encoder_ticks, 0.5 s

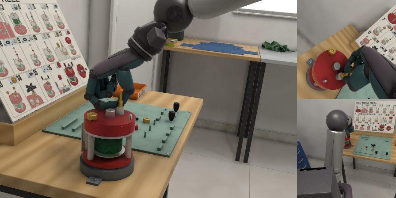R joints 36 22 27 95 -12 28 1, 601 -107 102, 0 0 -100, 99 -11 1, 0, tips 19 43 103, 20 50 105, 7 44 65, -10 41 58, -22 41 53. Torso joints 520. Base. Camera 588 554 339, -10 -95 -29, -99 8 8
2456,2302,2358,3126,1915,2370,2059,0,19,43,103,20,50,105,7,44,65,-10,41,58,-22,41,53,520,0,0,2048

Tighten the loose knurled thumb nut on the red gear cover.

2458,2302,2354,3124,1914,2370,2062,18,17,25,106,17,68,108,7,43,74,-10,40,66,-21,40,59,520,0,0,2047
